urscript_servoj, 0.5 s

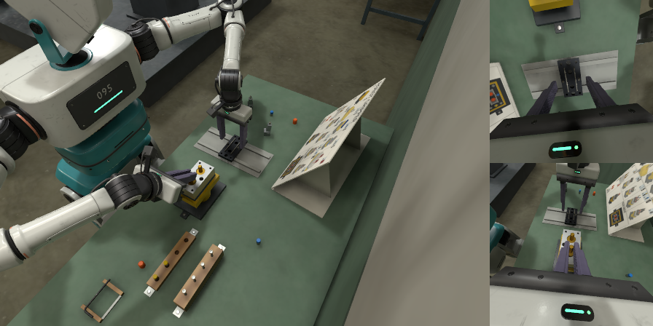R joints 96 49 -101 120 -67 39 -32, 385 5 151, 0 74 -67, 100 0 0, 11. L joints 103 60 -110 123 -89 79 -28, 374 251 63, 0 0 -100, -100 0 0, 74. Torso joints 370. Base. Camera 781 -351 882, -31 52 -80, 86 52 1
servoj([1.6728, 0.8506, -1.7577, 2.0933, -1.1636, 0.6727, -0.5534]) # right
rq_move(233) # right
servoj([1.8040, 1.0512, -1.9238, 2.1522, -1.5576, 1.3825, -0.4872]) # left
rq_move(108) # left
set_torso([0.370])
set_base([0.000, 0.000, 0.0000])

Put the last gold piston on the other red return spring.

servoj([1.6520, 0.8467, -1.7694, 2.0885, -1.1805, 0.6561, -0.5627]) # right
rq_move(255) # right
servoj([1.8049, 1.0518, -1.9233, 2.1526, -1.5571, 1.3833, -0.4874]) # left
